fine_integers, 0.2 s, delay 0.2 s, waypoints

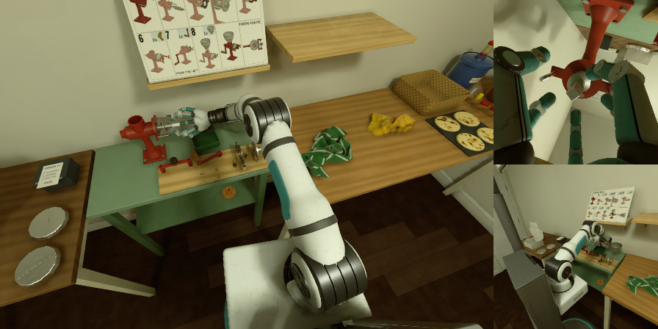R 740 368 149, 10 97 -21, -76 21 61, 89, tips 0 -63 147, 33 -11 146, 28 38 147, -27 38 147, -37 -12 147. Base. Head -9 54. Camera 16 176 789, 58 -10 -81, -16 -99 0
74024,36783,14918,-7946,19001,14686,8859,0,-6319,14659,3327,-1076,14647,2793,3786,14716,-2729,3785,14668,-3688,-1234,14683,0,0,0,-1616,9414

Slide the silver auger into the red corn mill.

74049,36818,14916,-7937,18882,14597,6695,0,-4815,15198,3382,-1111,14725,2220,3085,14938,-2229,3085,14868,-3717,-1204,14663,-23,64,1,-1616,9414
